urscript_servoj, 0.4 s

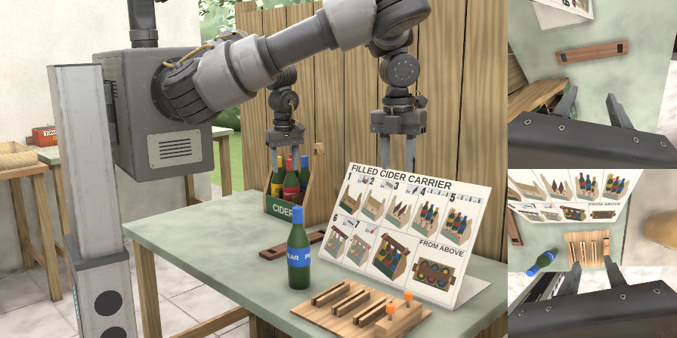R joints 122 44 -122 108 -75 18 126, 499 -350 340, 0 -1 -100, 41 -91 1, 42. L joints 106 14 -114 106 -68 9 -101, 490 120 247, 0 2 -100, -98 19 0, 53. Torso joints 775. Camera -253 -1112 592, 44 86 -23, 88 -47 -5
servoj([2.1284, 0.7740, -2.1297, 1.8920, -1.3119, 0.3139, 2.1982]) # right
rq_move(157) # right
servoj([1.8419, 0.2511, -1.9952, 1.8541, -1.1812, 0.1511, -1.7541]) # left
rq_move(132) # left
set_torso([0.775])

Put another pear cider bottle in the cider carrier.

servoj([1.7719, 0.1493, -1.8703, 1.9075, -1.0985, 0.1061, -1.6003]) # left
rq_move(120) # left
